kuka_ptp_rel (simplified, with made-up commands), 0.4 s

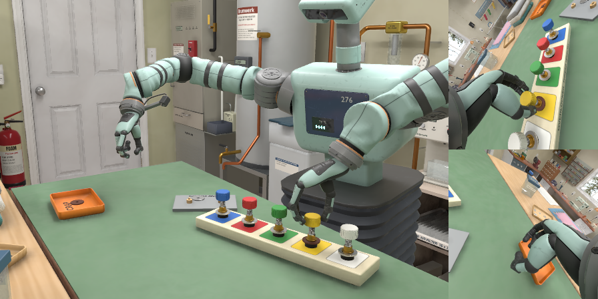R joints 77 93 -68 104 114 -52 29, 540 -327 980, -5 17 -98, 96 29 0, 14, tips 14 20 90, 14 58 92, 6 36 62. L joints 124 73 -124 120 86 -30 48, 498 170 945, -1 1 -100, -78 62 1, 33, tips 12 -16 104, 20 -62 106, 5 -62 105. Torso joints 205. Base. Camera 1191 576 1263, -72 -65 -23, -67 74 0

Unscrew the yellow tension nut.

R: PTP_REL {A1 -0.03, A2 0.04, A3 0.01, A4 -0.01, A5 0.05, A6 0.03, A7 -0.08}
R: GRIP(14.8)
L: PTP_REL {A1 -23.00, A2 1.06, A3 28.15, A4 -14.04, A5 50.17, A6 -21.51, A7 -71.97}
L: GRIP(33.2)
